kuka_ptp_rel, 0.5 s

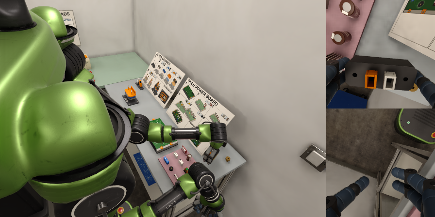R joints 0 -8 120 -34 -90 -125, 433 -284 58, 0 0 -100, -47 88 0, 35, tips 0 -27 145, 12 26 147, -12 26 147. L joints -34 36 66 -32 -77 -126, 638 -89 87, -1 0 -100, 94 33 -1, 95, tips 0 56 145, 12 -56 147, -12 -56 146. Torso joints 674. Base. Camera 95 -411 847, 42 64 -64, 87 -49 7

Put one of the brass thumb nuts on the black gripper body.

R: PTP_REL {A1 -0.70, A2 4.18, A3 -3.75, A4 1.32, A5 1.11, A6 -2.70}
R: GRIP(35.3)
L: PTP_REL {A1 1.20, A2 -14.56, A3 23.91, A4 -3.03, A5 -12.25, A6 1.49}
L: GRIP(79.4)
